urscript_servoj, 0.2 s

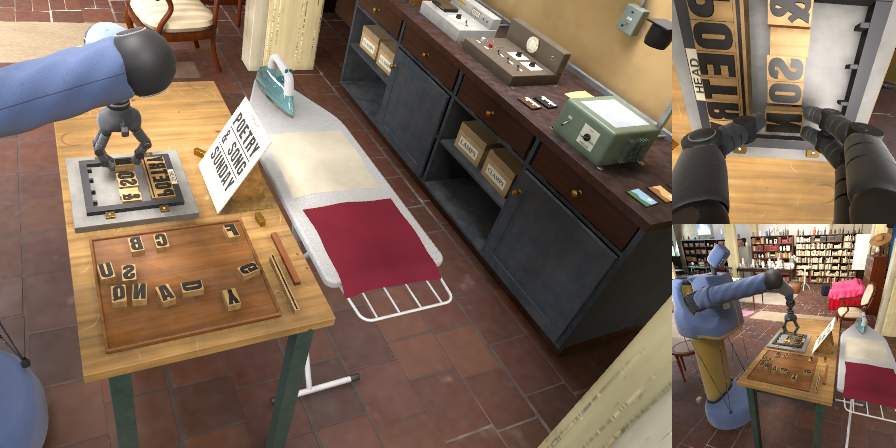R joints 107 1 -108 106 -69 11 14, 600 199 935, 1 0 -100, -100 -2 -1, 46, tips 0 -35 176, 15 33 178, -15 34 178. Torso joints 679. Base. Camera 506 -1172 1917, 40 65 -64, 91 -38 18
servoj([1.8688, 0.0142, -1.8806, 1.8568, -1.1961, 0.1872, 0.2431])
rq_move(178)
set_thumb([0.000, -0.035, 0.176])
set_index([0.015, 0.033, 0.178])
set_middle([-0.015, 0.034, 0.178])
set_torso([0.679])
set_base([0.000, 0.000, 0.0000])

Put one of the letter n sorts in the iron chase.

servoj([1.8470, 0.0254, -1.8859, 1.8582, -1.1787, 0.1666, 0.2454])
rq_move(202)
set_thumb([0.000, -0.025, 0.174])
set_index([0.015, 0.027, 0.176])
set_middle([-0.015, 0.027, 0.177])
set_base([0.000, 0.000, 0.0001])
